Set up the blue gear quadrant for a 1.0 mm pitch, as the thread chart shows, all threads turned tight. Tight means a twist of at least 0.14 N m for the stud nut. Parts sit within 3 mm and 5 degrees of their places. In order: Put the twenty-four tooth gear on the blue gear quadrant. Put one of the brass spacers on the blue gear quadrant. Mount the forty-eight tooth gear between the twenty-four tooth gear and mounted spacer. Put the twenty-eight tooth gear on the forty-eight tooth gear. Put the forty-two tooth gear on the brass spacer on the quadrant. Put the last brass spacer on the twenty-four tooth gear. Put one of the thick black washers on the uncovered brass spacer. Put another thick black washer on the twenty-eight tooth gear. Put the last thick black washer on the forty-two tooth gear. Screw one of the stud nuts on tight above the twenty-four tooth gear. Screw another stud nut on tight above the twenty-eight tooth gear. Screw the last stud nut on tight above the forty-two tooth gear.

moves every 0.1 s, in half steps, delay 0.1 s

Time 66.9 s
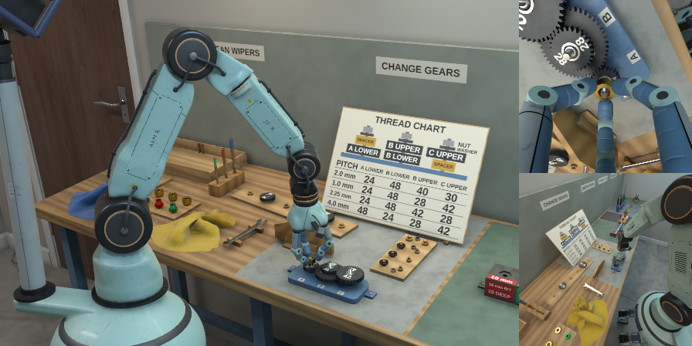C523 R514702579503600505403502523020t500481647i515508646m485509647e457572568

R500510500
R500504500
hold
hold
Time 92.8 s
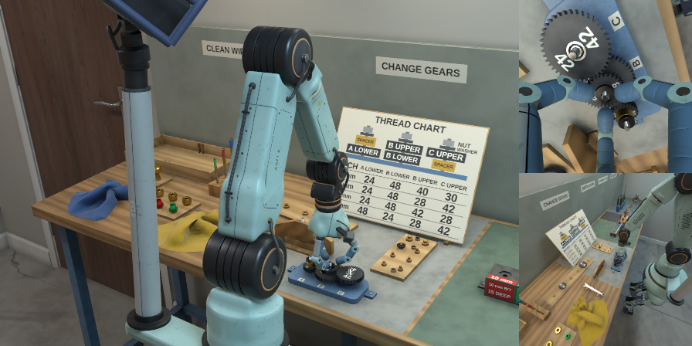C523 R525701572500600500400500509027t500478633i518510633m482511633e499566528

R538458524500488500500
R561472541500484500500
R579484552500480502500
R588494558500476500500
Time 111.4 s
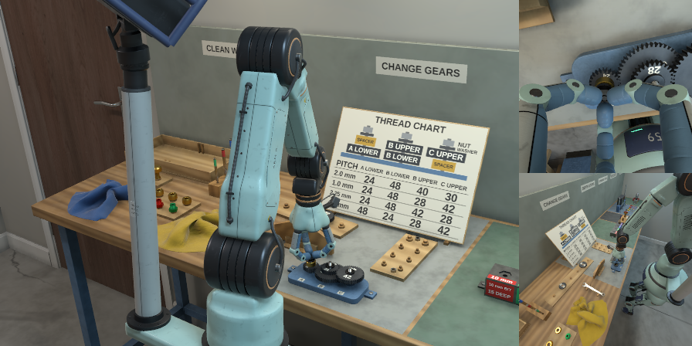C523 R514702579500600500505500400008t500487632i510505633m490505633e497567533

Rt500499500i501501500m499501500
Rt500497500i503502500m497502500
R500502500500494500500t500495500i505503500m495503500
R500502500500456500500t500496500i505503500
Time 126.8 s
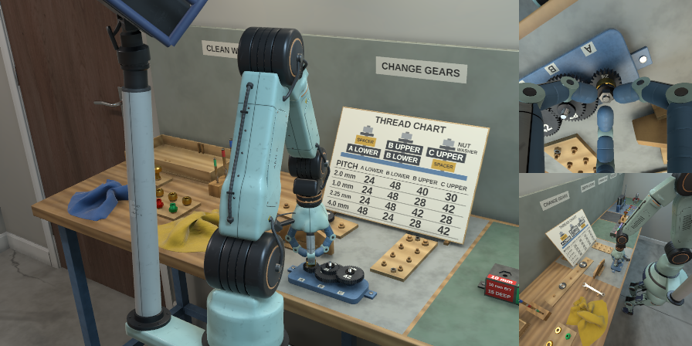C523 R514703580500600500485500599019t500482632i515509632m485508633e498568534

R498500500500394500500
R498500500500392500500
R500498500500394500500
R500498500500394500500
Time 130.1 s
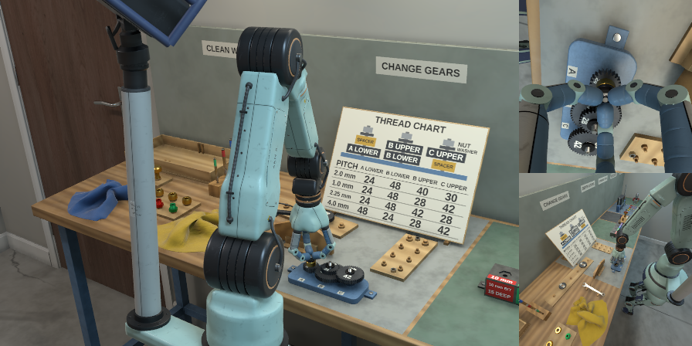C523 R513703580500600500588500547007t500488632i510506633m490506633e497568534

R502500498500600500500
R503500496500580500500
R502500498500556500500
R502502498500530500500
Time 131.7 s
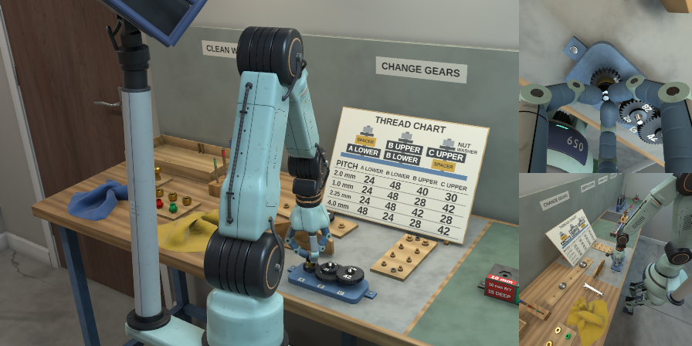C523 R513703579500600500591500459010t500487633i513504633m492508633e497568534

R502502500500540500500
R502502500500548500500
R502502500500552500500i470492473m521480473
R502502500500552500500
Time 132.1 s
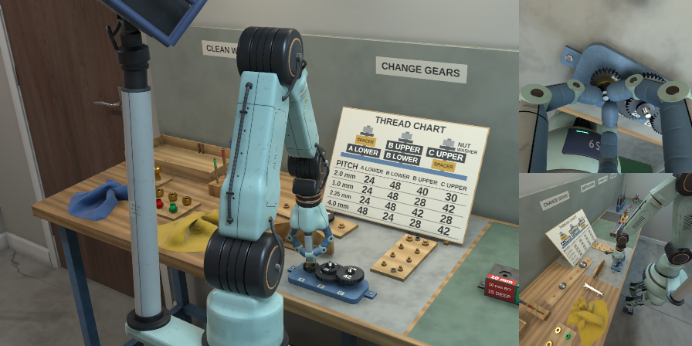C523 R513703579499600500572500431010t500488633i514502633m493510633e497568534

R502502500500550498500t501520482i470494473m520478473
R502502500500550498500
R500502500500550500500t501520482i472493475m520477473
R500502500500550500500
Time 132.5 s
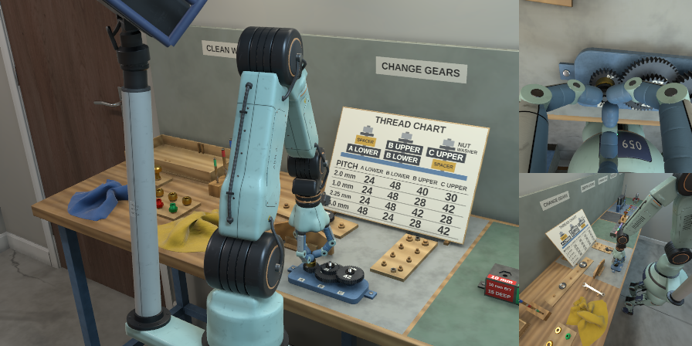C523 R513703579500600501542500409008t500488633i511504633m493510633e497568534

R500502500500548500500
R500502498500530500500
Rt501520482i471494475m519475472
hold
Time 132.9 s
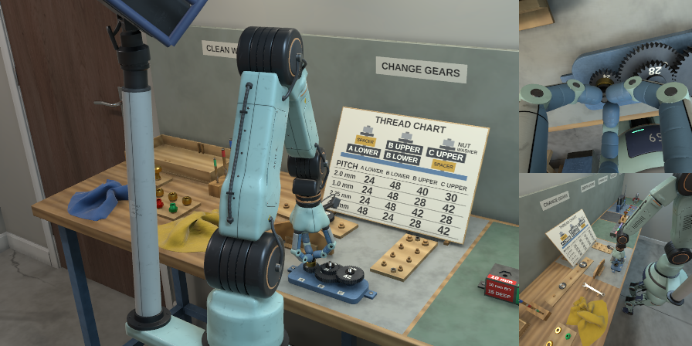C523 R514703579500600501520501402009t500487633i512503633m494511633e497567534

R500502498498502500500t501520482i471495475m518474472
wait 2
Rt501516487i476494481m516478478
R500502498500502500500t500506496i491498495m506493494
Rt500499500i501500500m499500500
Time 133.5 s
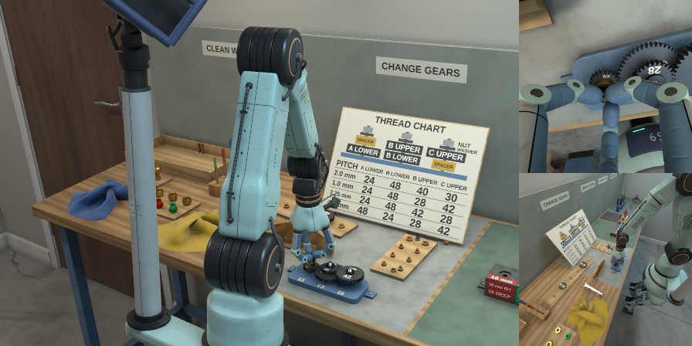C523 R514703579500600500520500402009t500487633i512502633m494511633e497568534

R500500500t500497500i503502500m497502500
R500494500t500495500i505503500m495503500
R500482498t500498500i501503500m496500500
R506466499500502500500t500497500i503505500m493500500
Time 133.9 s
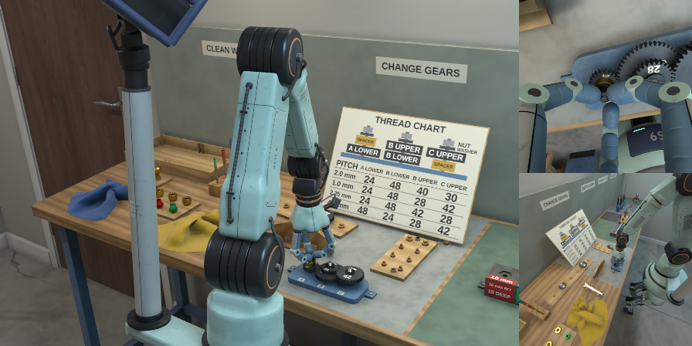C523 R514702579500600500519500402016t500484633i515504633m491512633e497567532

R518458500500508500500i501504500m495498500
R541464498500516502500m496498500
R564472496500524502500
R584484496500532500500t500500499i500501500
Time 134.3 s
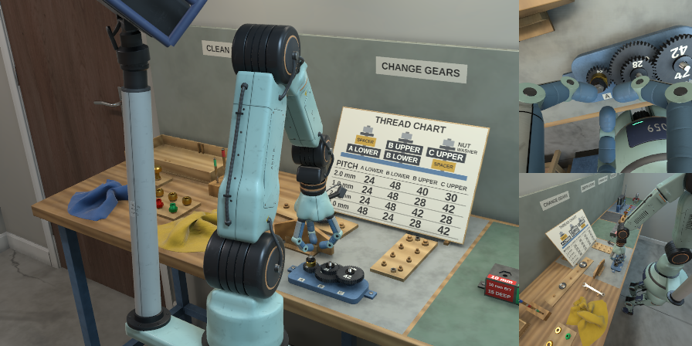C523 R520694579499600500510500401020t500482633i516508633m485510633e497565527

R595496496500536498500
R598508497498536498500
R596516497498534500500
R595526496500530500500
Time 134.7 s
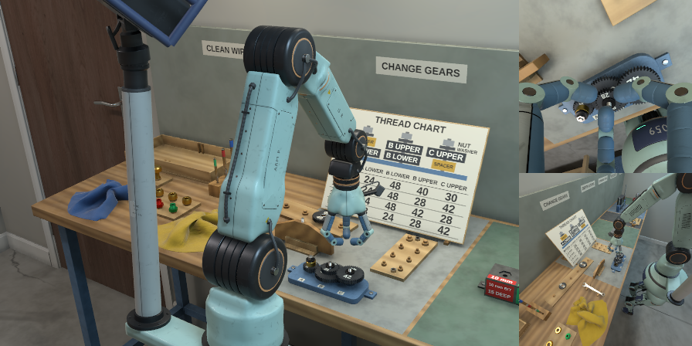C523 R541693578499600500484500401020t500482632i516509633m485509633e506568531

R590532497500528498500
R576532497500524498500
R558530497500518498500
R539524498498512498500
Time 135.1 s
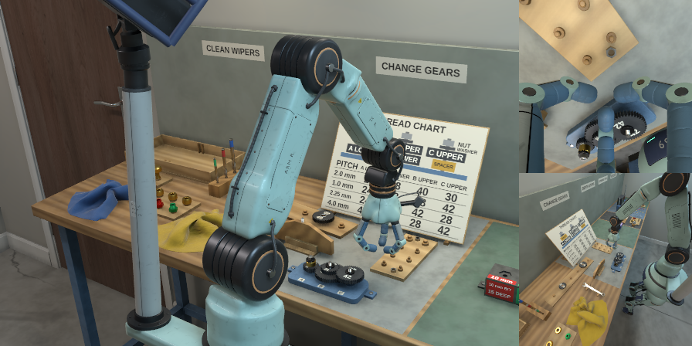C523 R559700577499600500465500406020t500482632i516509633m485509633e517575536

R523514498498506498500
R510506500
hold
hold
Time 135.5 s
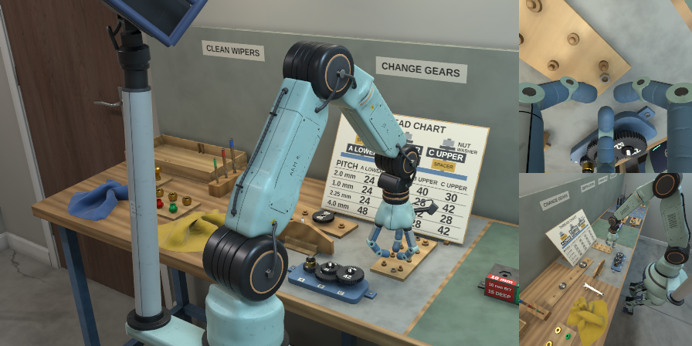C523 R563703576500600500461500408020t500482632i516509633m485509633e519576537

hold
R500510500500496500500
R498520500500492500500
R498530500500488500500
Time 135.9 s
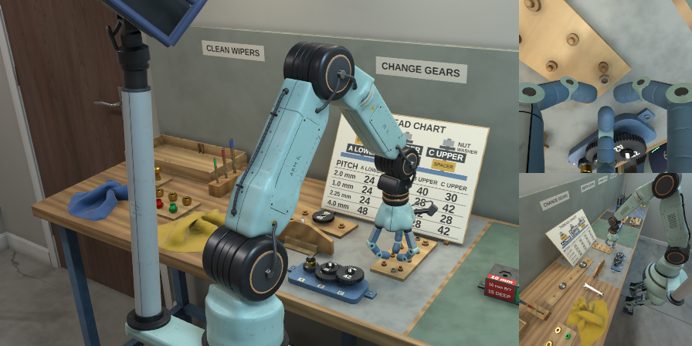C523 R563705576500600500463500407020t500482632i516509633m485509633e520577538

R500534500500486500500
R500532500
R500524500
R500522500
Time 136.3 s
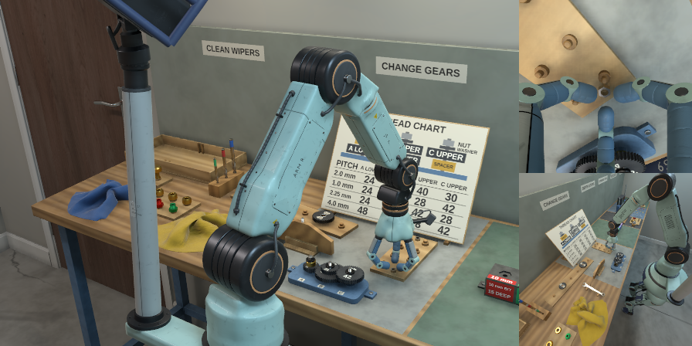C523 R563711576500600500469500405020t500482632i516509633m485509633e523581541

R500518500t500505500i495497499m505497499
hold
Ri495497500
R500500500t500504500i496498500m504497500
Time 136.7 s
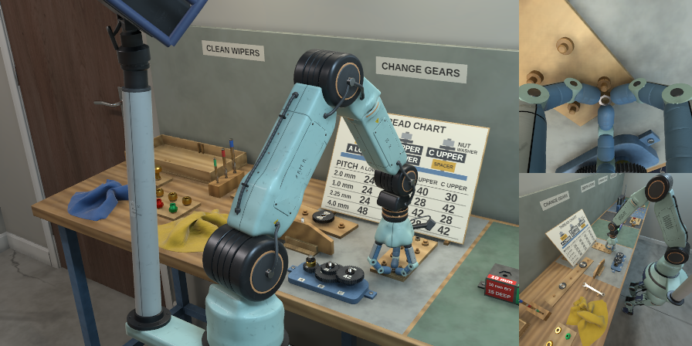C523 R563714576500600500469500405012t500486633i512507633m488507633e524582542

Rt500500499i499499499m501499499
Rt500502498i496498497m504497497
Rt500503497i495497495m505497495
Ri495497496m505496496
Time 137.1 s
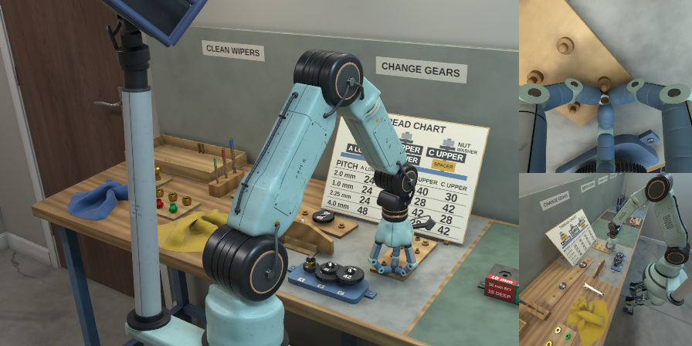C523 R563714576500600500469500405010t500486632i511506632m490506632e524582542

Rt500504498m505497497
Ri495498498m504497498
hold
hold
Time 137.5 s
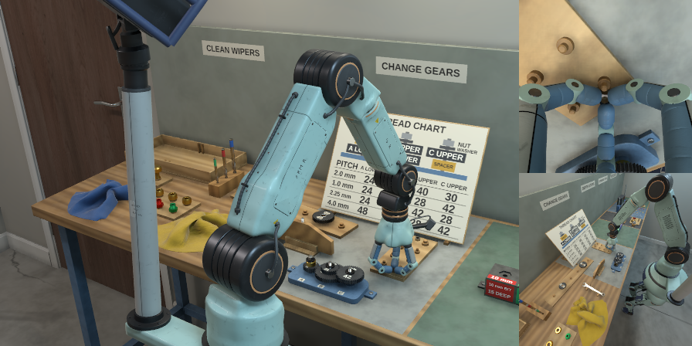C523 R563714576500600500469500405009t500487632i511505632m490506632e524582542

R500494500
R500488500
R500484500
R500480500500496500500
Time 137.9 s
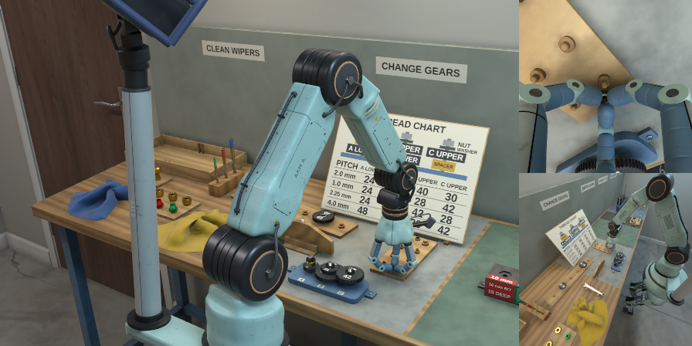C523 R563711576500600500469500405008t500487632i510505632m490506632e523581541

R500474500500472500500
R498472502500444500500
R496470501500424500500
R494470499500416502500
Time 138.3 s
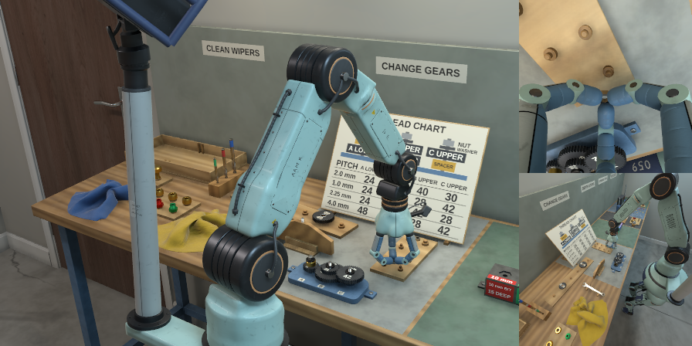C523 R563705576500600500506500400008t500487632i510505632m490506632e520577538

R492470498500412502500
R492472498500410500500
R490474498500410500500
R486476497500410502500
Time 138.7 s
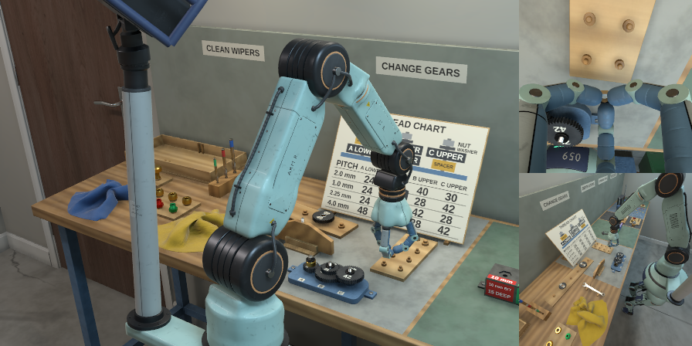C523 R561699576501600500567499426008t500487632i510505632m490506632e516574535

R484478497500408502500
R484480499502408500500
R482484498502408500500
R480484498500408502500
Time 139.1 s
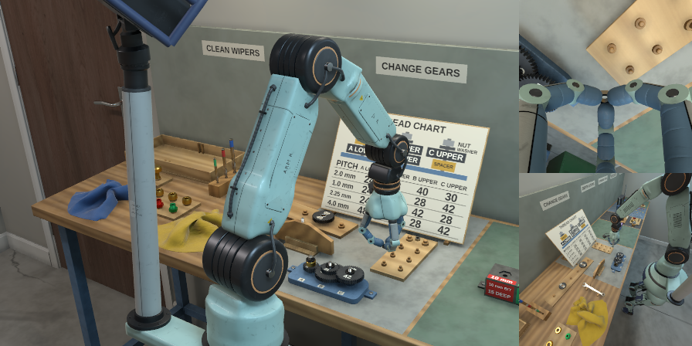C523 R557695576501600501599500486008t500487632i510505632m490506632e512571532

R478486496500408502500
R478488498500408500500
R478490498500408500500i496498497m503496498
R478492498500408502500
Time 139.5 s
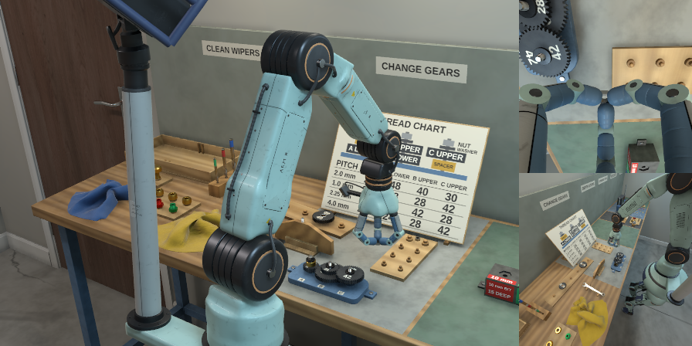C523 R552692575500600500585500553008t500487632i510505632m490506632e508569530

R476494495500408502500
R476494497500410500500
R476494497500408500500
R476496497500406500500
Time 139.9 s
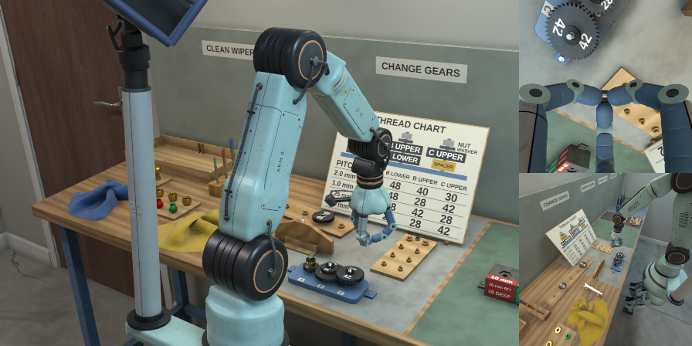C523 R547691574500600500530500595008t500487632i510505632m490505632e505567528

R476498497500408500500
R476498497500406502500
R476500495500406502500
R474500495500406500500
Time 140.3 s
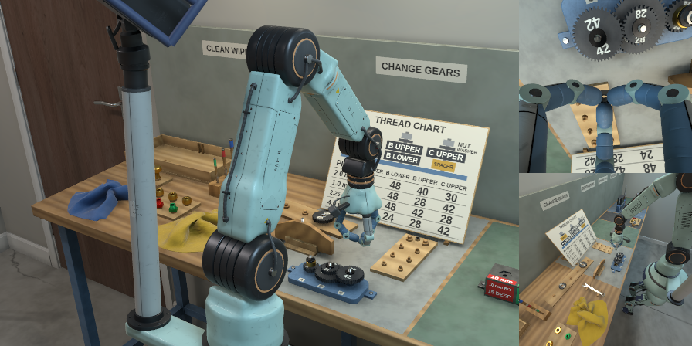C523 R542690574500600500461500592008t500487632i510505632m490505632e502566527

R472500497500406500500m504498497
R474500497500406500500
R474500497500406502500
R472500497500406502500
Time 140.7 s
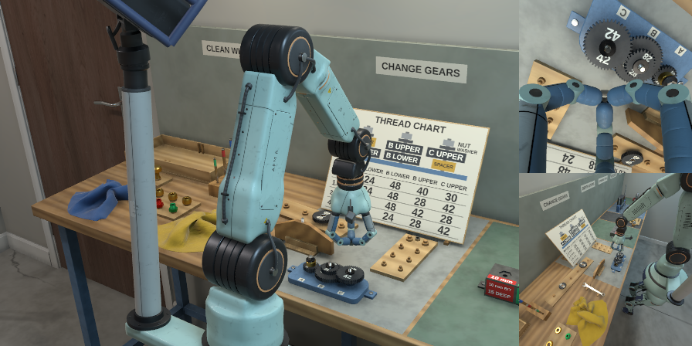C523 R536690573500600500410500544008t500487632i510505632m490505632e500565525

R472500497502406500500
R470500496502404500500
R470500496500404500500
R470500496500406500500
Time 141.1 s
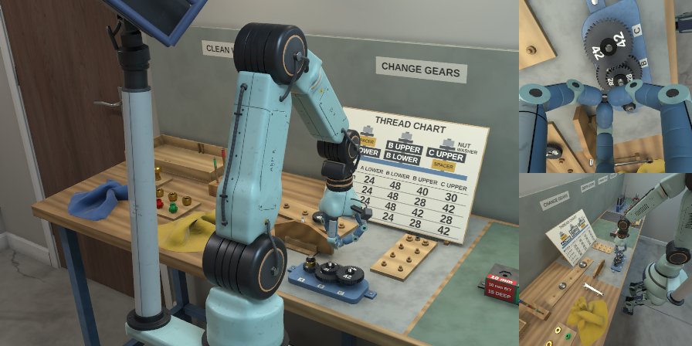C523 R529690572500600500403500474008t500487632i510505632m490505632e497564523

R472498497500418500500
R476500495500436502500m505499497
R488500498500462502500
R496500499
